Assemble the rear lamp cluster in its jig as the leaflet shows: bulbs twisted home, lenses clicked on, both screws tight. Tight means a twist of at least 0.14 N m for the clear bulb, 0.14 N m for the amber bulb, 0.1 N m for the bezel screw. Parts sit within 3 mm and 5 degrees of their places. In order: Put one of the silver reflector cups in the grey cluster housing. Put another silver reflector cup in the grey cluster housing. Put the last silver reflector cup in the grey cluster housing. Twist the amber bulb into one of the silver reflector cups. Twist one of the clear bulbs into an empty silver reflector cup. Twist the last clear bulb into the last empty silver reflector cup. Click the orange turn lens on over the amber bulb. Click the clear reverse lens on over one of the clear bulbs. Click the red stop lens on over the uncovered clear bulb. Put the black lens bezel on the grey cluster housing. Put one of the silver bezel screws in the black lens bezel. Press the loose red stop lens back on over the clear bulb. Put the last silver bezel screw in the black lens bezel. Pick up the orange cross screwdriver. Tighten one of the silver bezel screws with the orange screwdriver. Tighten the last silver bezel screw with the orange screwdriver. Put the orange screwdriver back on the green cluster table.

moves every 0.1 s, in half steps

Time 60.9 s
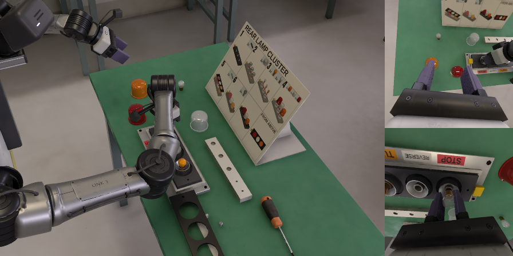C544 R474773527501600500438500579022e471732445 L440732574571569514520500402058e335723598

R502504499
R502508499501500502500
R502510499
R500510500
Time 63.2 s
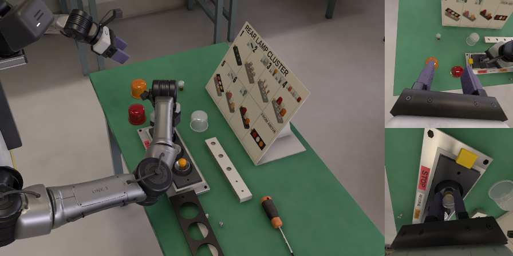C544 R475778526500600501562499579022e468740445 L440732574571569514520500402058e335723598

R500504500498554501500
R498504501498544501500e493512503
R498504501500536500500
R500504500500532500500
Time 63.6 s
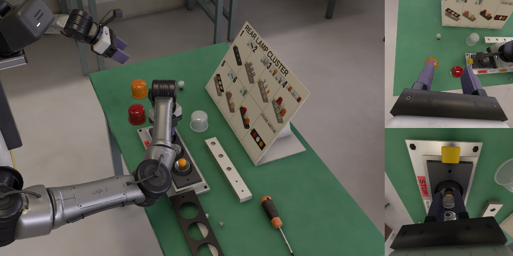C544 R475778527500600500583500555022e467742446 L440732574571569514520500402058e335723598

R499504498500530500500
R499504498500526500500
R499504498500522500500
R499504498500518500500
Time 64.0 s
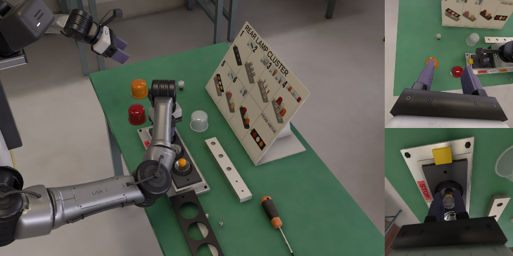C544 R475778527500600501591499542022e467743446 L440732574571569514520500402058e335723598

R499504498498514501500
R499504498498512501500
R499504498501510502500
hold
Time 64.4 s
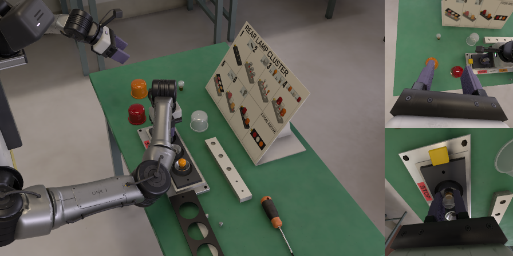C544 R475778527500600500593500536022e467743446 L440732574571569514520500402058e335723598

R499504498500506500500
hold
hold
R500500500500500500500
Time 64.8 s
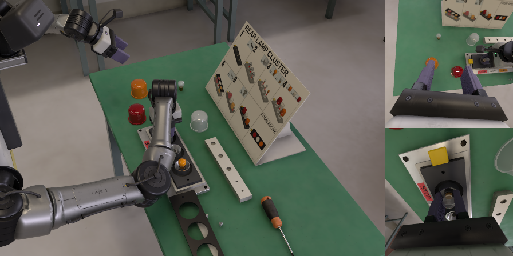C544 R475778527500600501594500535022e467743446 L440732574571569514520500402058e335723598

hold
hold
hold
R499500498500502500514
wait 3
